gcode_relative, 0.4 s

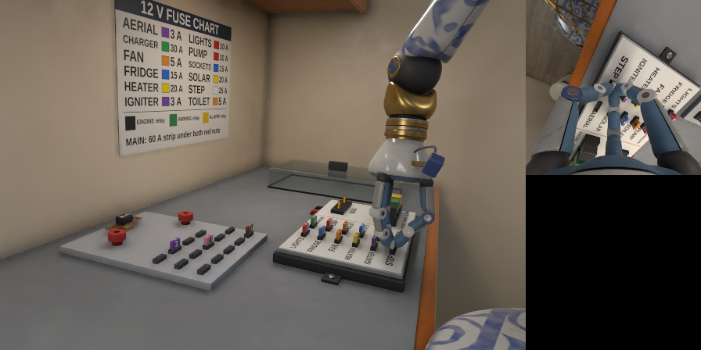R 338 -123 47, -4 17 -99, 97 25 0, 0, tips 0 -10 144, 5 4 145, -4 4 144. Base. Camera 145 435 254, 61 -76 -21, -77 -63 5

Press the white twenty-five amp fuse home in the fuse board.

G91 G1 X0.0 Y0.0 Z0.0 A0.0 B0.0 C0.0 S46.2
